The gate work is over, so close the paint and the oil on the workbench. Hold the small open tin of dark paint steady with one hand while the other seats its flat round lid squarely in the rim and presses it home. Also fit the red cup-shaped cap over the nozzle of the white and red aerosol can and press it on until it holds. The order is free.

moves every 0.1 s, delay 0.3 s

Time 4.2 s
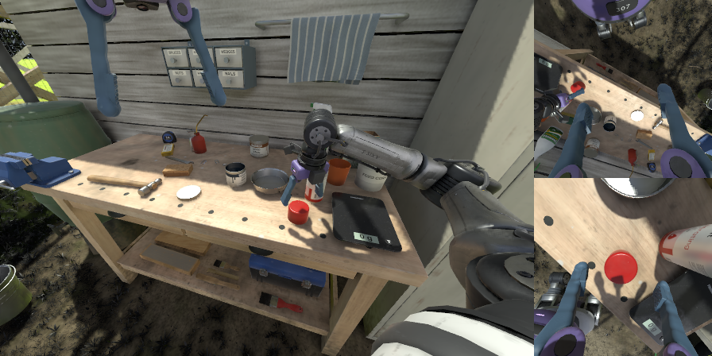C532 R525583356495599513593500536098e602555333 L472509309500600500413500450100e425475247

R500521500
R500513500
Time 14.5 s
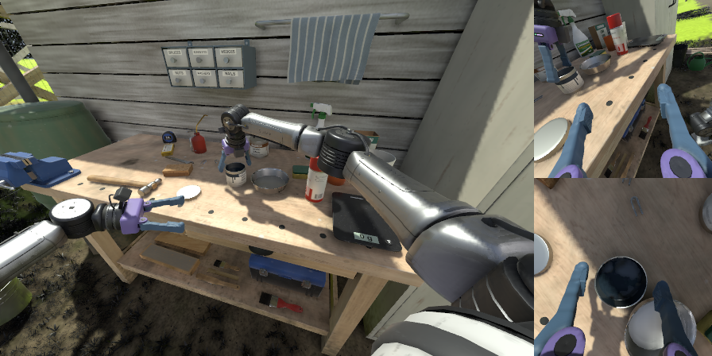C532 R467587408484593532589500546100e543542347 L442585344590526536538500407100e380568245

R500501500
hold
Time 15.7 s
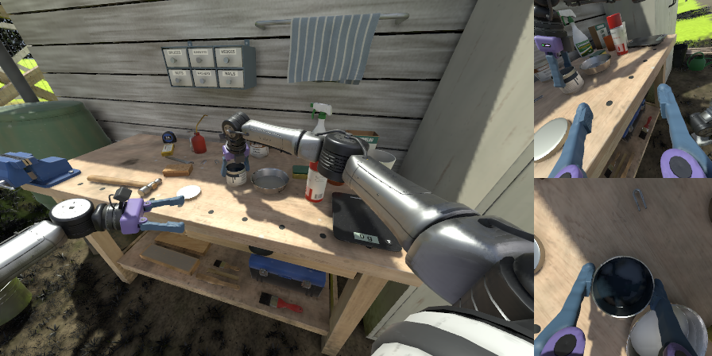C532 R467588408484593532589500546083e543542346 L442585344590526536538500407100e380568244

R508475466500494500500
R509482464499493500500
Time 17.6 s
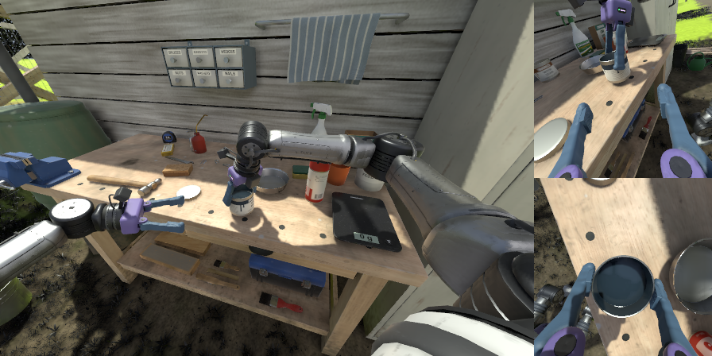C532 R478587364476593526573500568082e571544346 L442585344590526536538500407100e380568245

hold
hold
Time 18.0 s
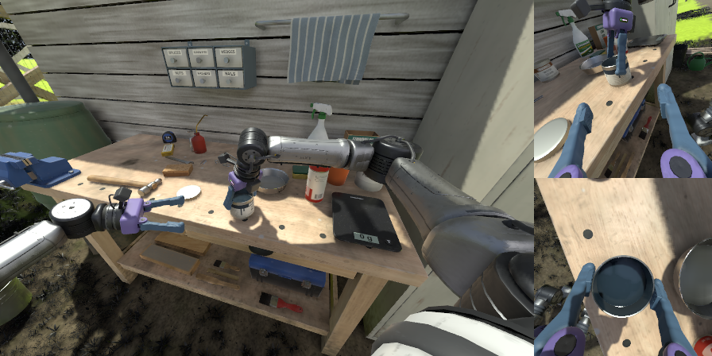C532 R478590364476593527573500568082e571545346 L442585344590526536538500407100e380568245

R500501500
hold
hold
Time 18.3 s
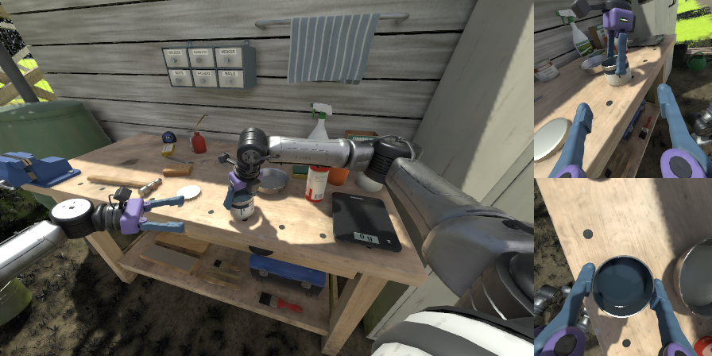C532 R478590364476593527573499568084e571545346 L442585344590526536538500407100e380568245

hold
R500486500
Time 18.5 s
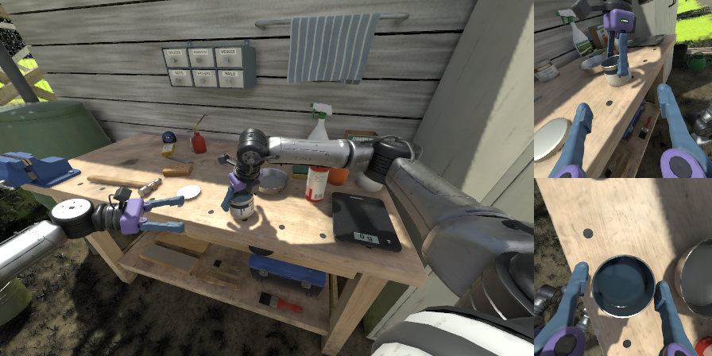C532 R478590364476593527573500568100e571545346 L442585344590526536538500407100e380568245

R498473501
R490469504
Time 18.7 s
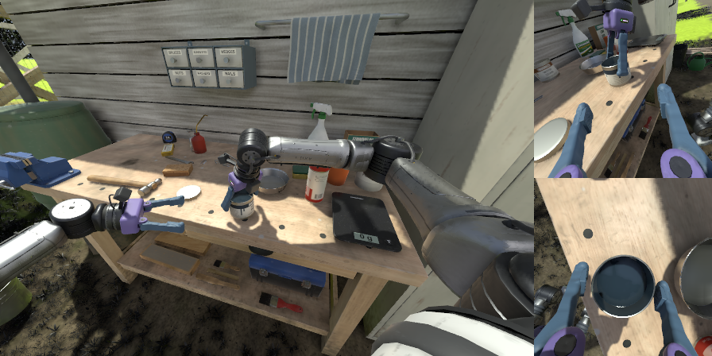C532 R478590364476593527573500568100e571545346 L442585344590526536538500407100e380568245

R480474509
R467486515500501500500
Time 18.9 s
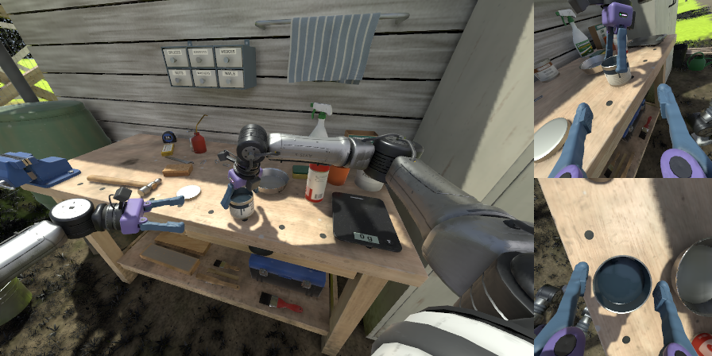C532 R478586364475593527573500568100e571544346 L442585344590526536538500407100e380568245

R457498519501502501500
R453507520501502501500
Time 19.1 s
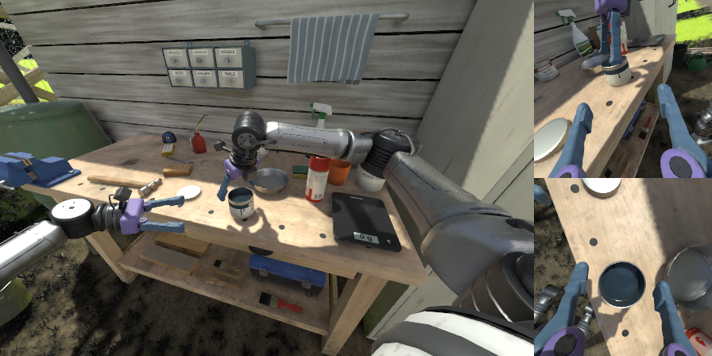C532 R475579365475593527573500568100e569541347 L442585344590526536538500407100e380568245

R453510520501502501500
R454513520502502501500
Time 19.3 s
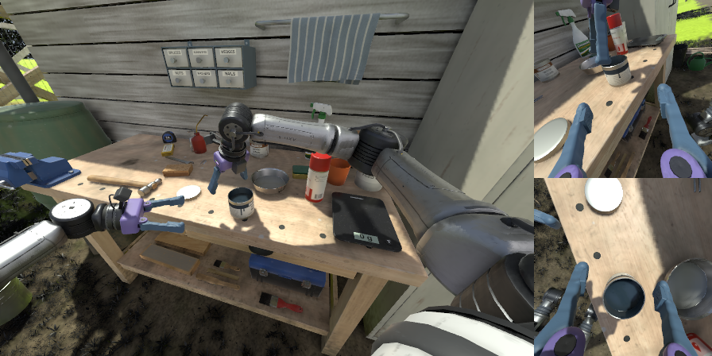C532 R467577369476593527574500567100e561539348 L442585344590526536538500407100e380568245

R455515520502502501500
R455515520
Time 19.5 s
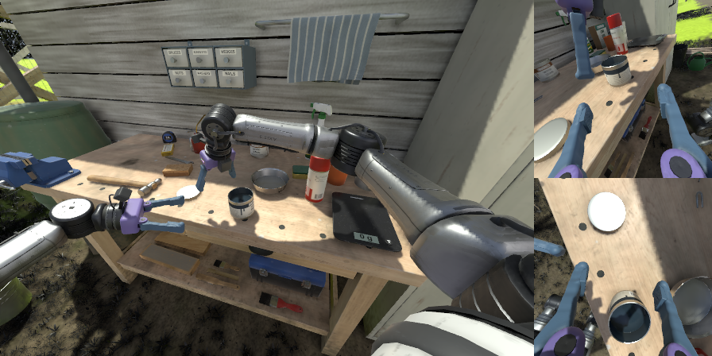C532 R456579373476593527575500566100e551540348 L442585344590526536538500407100e380568245

R458514519502502501500
R466512515
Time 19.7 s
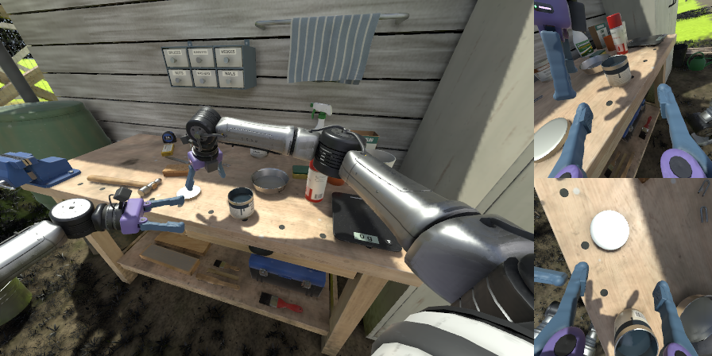C532 R446582377476593528576500565100e540540346 L442585344590526536538500407100e380568245

R475508511501501501500
R487505506
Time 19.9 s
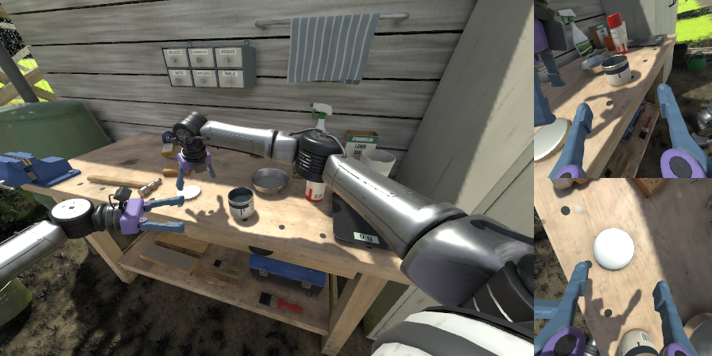C532 R434585382476593529577500564100e523541341 L442585344590526536538500407100e380568245

R496502502
hold
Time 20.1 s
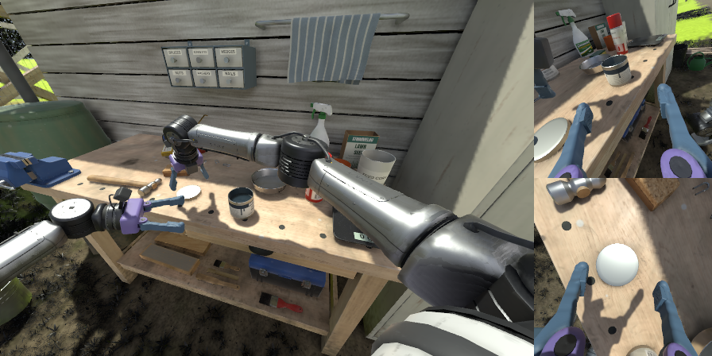C532 R428587385476593529578500563100e515542337 L442585344590526536538500407100e380568245

hold
hold
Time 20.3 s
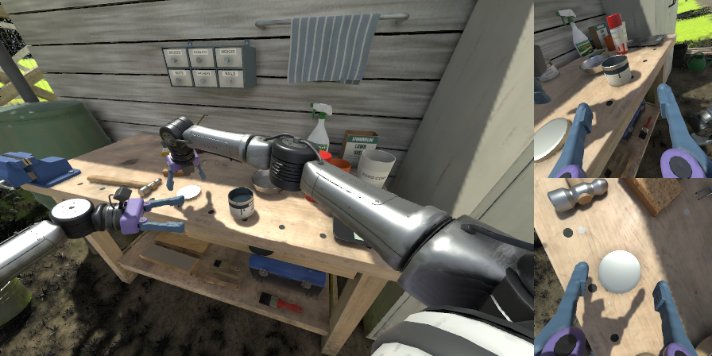C532 R427588385476592530578500563100e514542336 L442585344590526536538500407100e380568245

hold
hold
R496512503
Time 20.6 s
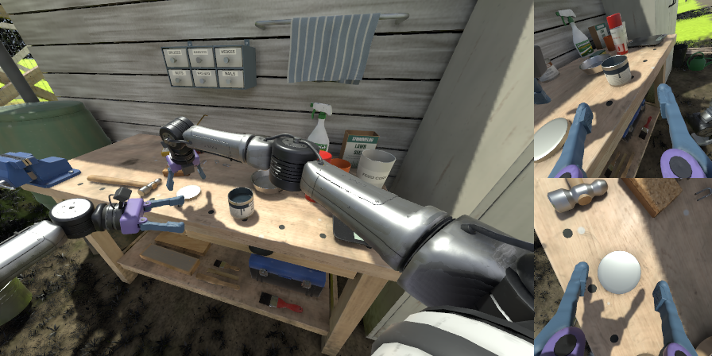C532 R427588385476592530578500563100e514542336 L442585344590526536538500407100e380568245

R493524505
R493527503
R496522502
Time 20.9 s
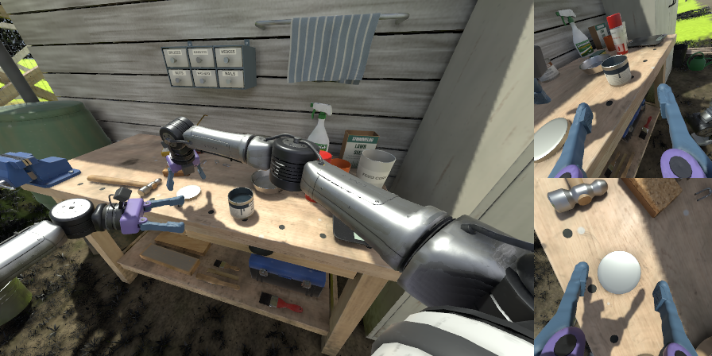C532 R427588385476592530578500563100e514542336 L442585344590526536538500407100e380568245

R499514501
R500506500
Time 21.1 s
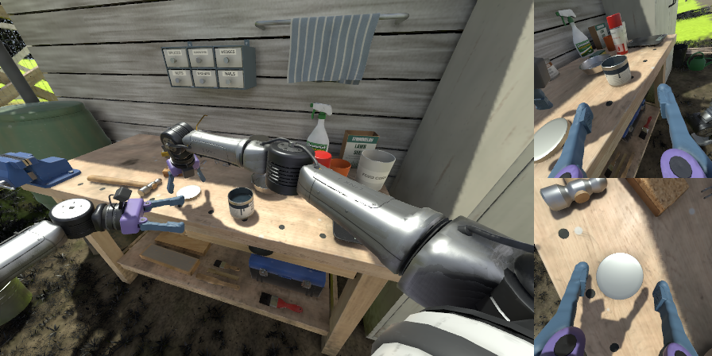C532 R425595386476592530578500563100e510545333 L442585344590526536538500407100e380568245

R500502500
hold
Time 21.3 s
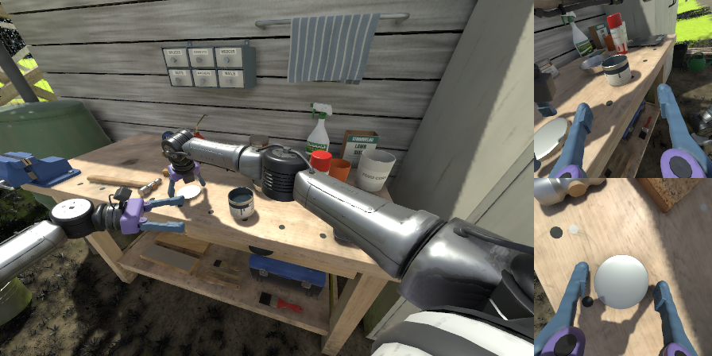C532 R425599387476592530578500563100e509547332 L442585344590526536538500407100e380568245

R500500500500500500464
hold
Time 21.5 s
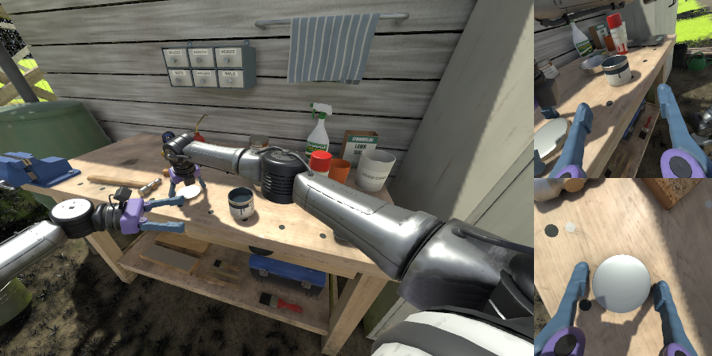C532 R425600387476592530578500563100e509547332 L442585344590526536538500407100e380568245

hold
hold
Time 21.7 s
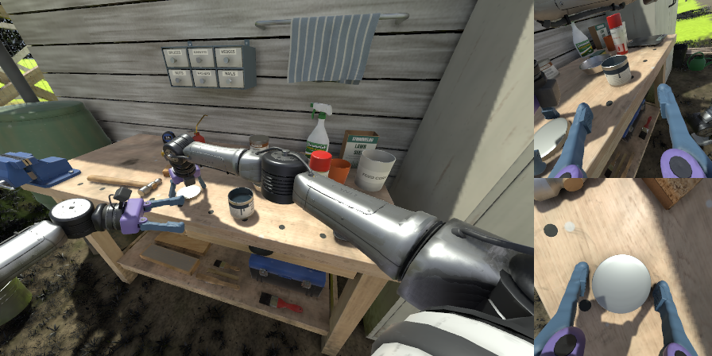C532 R425600387476592530578500563100e509547332 L442585344590526536538500407100e380568245

hold
hold
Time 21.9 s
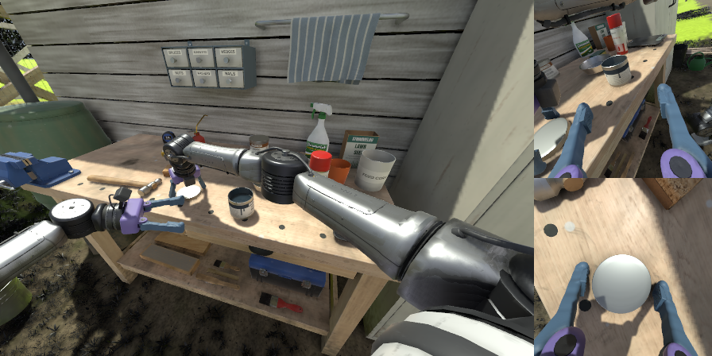C532 R425600387476592530578500563086e509547332 L442585344590526536538500407100e380568245

hold
hold
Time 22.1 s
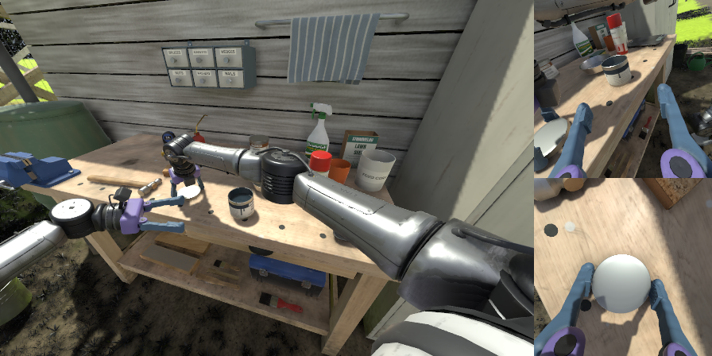C532 R425600387476592530578500563085e509547332 L442585344590526536538500407100e380568245

R500486500
R503473499
R513470494501496501500
R524474490502492502500
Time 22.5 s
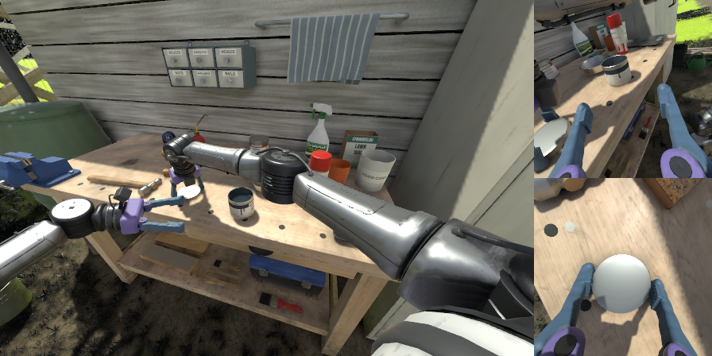C532 R425600387476592530578500563085e509547332 L442585344590526536538500407100e380568245

R533476487501490503500
R538476483501489503500
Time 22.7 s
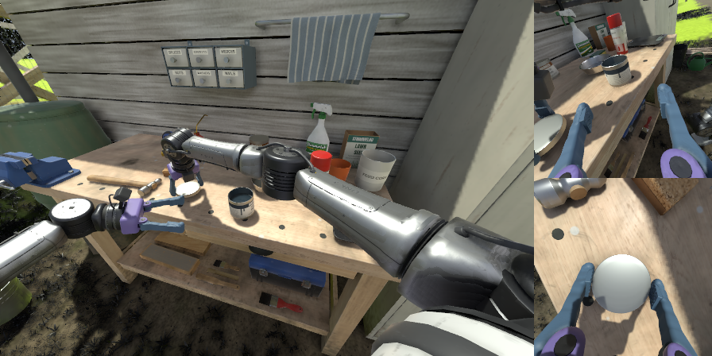C532 R425594387476592530578500563085e510544333 L442585344590526536538500407100e380568245

R542477480502488503500 L507501504500501500500
R544480480502487503500 L517504510500503500500
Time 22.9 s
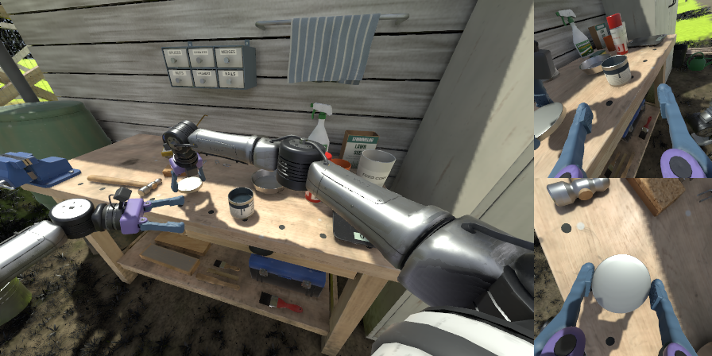C532 R432587384471591531573500569084e527542342 L442585344590526536538500407100e380568245

R545484480502486503500 L526506517500505500500
R546489480502486504500 L532508521500506500500
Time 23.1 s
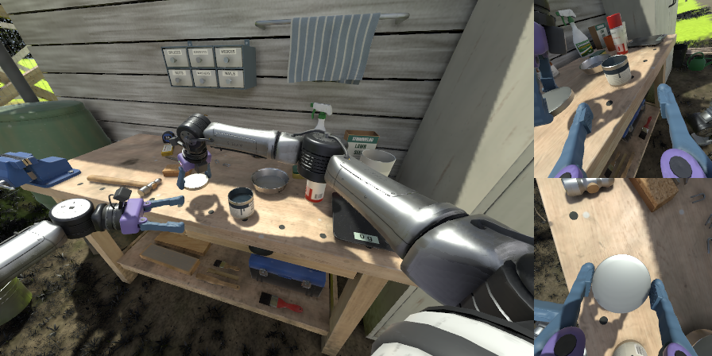C532 R438583381467590530568501573084e534541344 L442585344590525536538500407100e380568245

R546494479502486504500 L535508523500507500500e539506534
R545497479501486503500 L536508523500507500500e544503534
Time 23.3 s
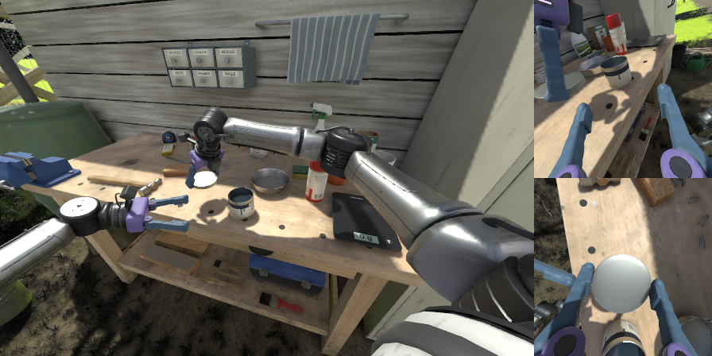C532 R448578377462588528561501579084e547541347 L446586346590525534535500406100e383569248

R539498482501488502500 L535509520500506500500e542497530
R530499486501490502500 L533508517500504500500
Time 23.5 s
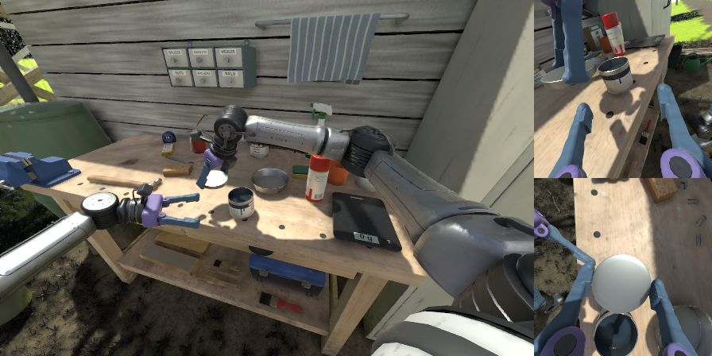C532 R458575372457586526552500585084e561541348 L453588351592525530531500405100e390570255

R518500491501494501500 L532508513500502500500
R507500497 L531508510
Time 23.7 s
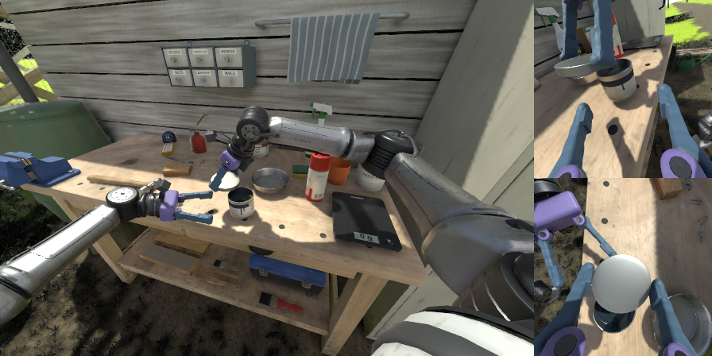C532 R468574368452585523543500590084e573542346 L461590356594525524525499403100e399570263

L527508507
L523507505
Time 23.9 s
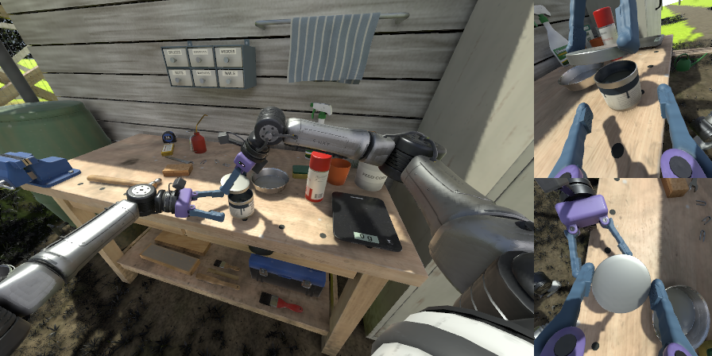C532 R475574365449584520536500593084e582543344 L468591360595525520521499402100e408569269

L516505503
R500500500 L507502501
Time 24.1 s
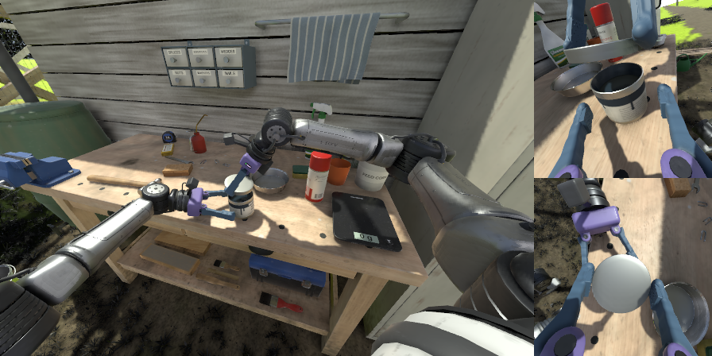C532 R477574364448583519534500594084e584543343 L475593362595525520520499402100e415569272

hold
hold
